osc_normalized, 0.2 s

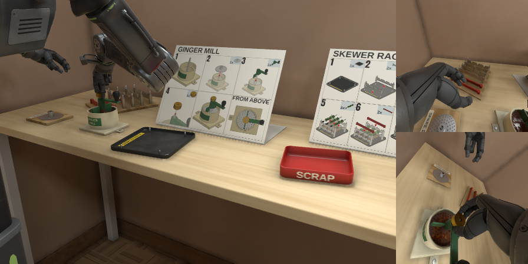R 514 8 126, 0 0 -100, 73 68 0, 22, tips 12 23 104, 20 58 105, 5 56 104, -8 33 53, -18 33 48. L 593 198 192, 7 -67 -74, -99 -11 0, 33, tips 12 -16 104, 20 -62 106, 5 -62 105, -8 -34 56, -17 -33 50. Base. Camera -610 -636 417, 91 25 -33, 25 -97 -3

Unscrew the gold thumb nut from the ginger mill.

[0.001, 0.000, 0.001, -0.008, 0.007, 0.229, 0.83, -0.002, 0.014, -0.004, -0.006, -0.017, -0.010, -0.001, -0.020, -0.005, 0.000, 0.000, 0.000, 0.005, 0.007, -0.010, 0.000, 0.000, 0.000, 0.000, 0.000, 0.000, 0.16, 0.000, 0.000, 0.000, 0.000, 0.000, 0.000, 0.000, 0.000, 0.000, 0.000, 0.000, 0.000, 0.000, 0.000, 0.000, 0.000, 0.000, 0.000]
